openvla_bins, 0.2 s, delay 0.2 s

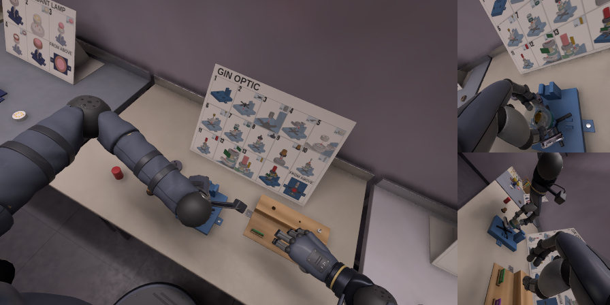R 144 243 606, -25 10 96, -69 -72 -10, 24, tips 15 27 124, 24 66 126, 6 66 126, -10 40 66, -21 39 60. L -83 142 700, -12 56 82, 3 82 -57, 36, tips 16 -22 124, 24 -73 125, 6 -73 125, -10 -40 63, -21 -40 57. Camera 1647, 12 -56 -82

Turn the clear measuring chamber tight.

128 128 128 128 128 128 62 128 128 128 128 128 128 128 128 128 128 128 128 128 128 128 128 128 129 118 168 186 57 128 128 128 128 128 128 128 128 128 128 128 127 128 129 127
